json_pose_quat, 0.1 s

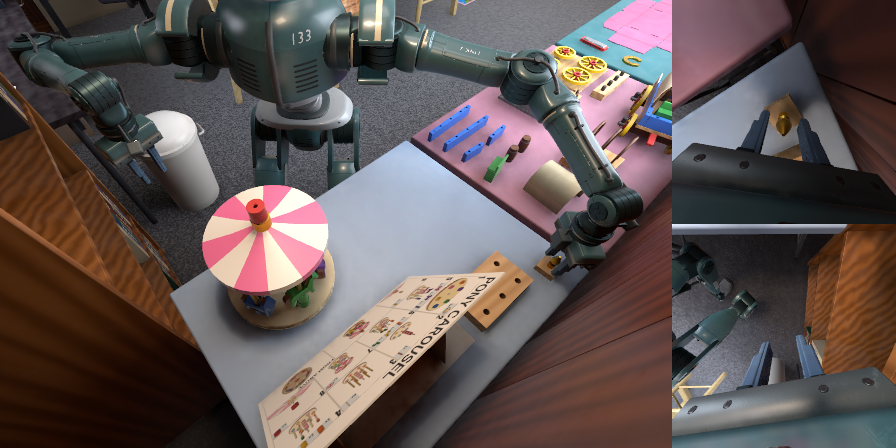R 317 -279 181, -1 1 -100, 84 -54 -2, 35. L 410 646 40, 0 0 -100, 100 2 0, 40. Base. Camera 813 203 750, -55 -7 -83, -8 100 -3
{"right": {"position": [0.317, -0.279, 0.181], "rotation": [0.008, -0.877, -0.480, 0.002], "gripper": 0.035}, "left": {"position": [0.410, 0.646, 0.040], "rotation": [0.001, -0.701, -0.713, 0.002], "gripper": 0.040}, "base": [0.000, 0.000, 0.000]}

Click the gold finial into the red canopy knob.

{"left": {"gripper": 0.000}}
